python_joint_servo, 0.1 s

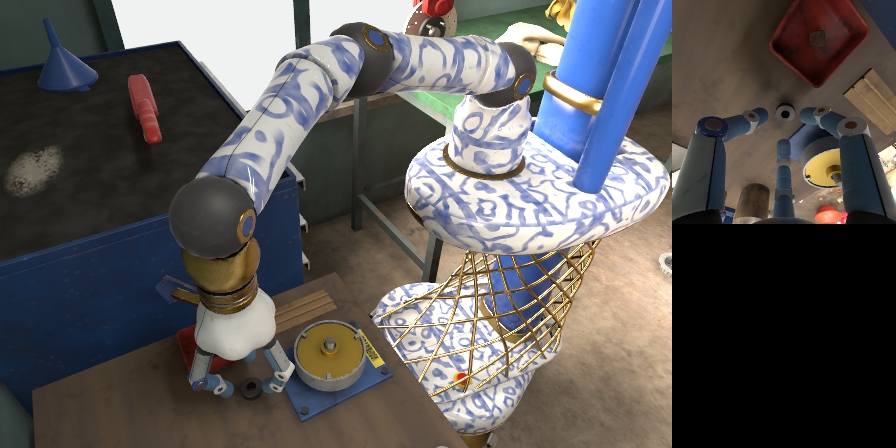R joints -8 70 57 49 -53 82 -146, 612 293 847, -1 -1 -100, -97 -25 1, 42, tips 0 -29 147, 25 15 146, -25 14 146. Torso joints 471. Camera 634 645 1366, -29 -71 -64, -93 37 0
arm.servo_j([-0.137, 1.219, 1.001, 0.858, -0.929, 1.423, -2.556])
arm.gripper.move(0.042)
arm.move_thumb(0.000, -0.029, 0.147)
arm.move_index(0.025, 0.015, 0.146)
arm.move_middle(-0.025, 0.014, 0.146)
torso.move(0.471)

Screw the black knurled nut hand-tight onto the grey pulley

arm.servo_j([-0.124, 1.230, 0.990, 0.893, -0.934, 1.387, -2.542])
arm.gripper.move(0.035)
arm.move_thumb(0.000, -0.026, 0.146)
arm.move_index(0.021, 0.013, 0.145)
arm.move_middle(-0.021, 0.012, 0.145)
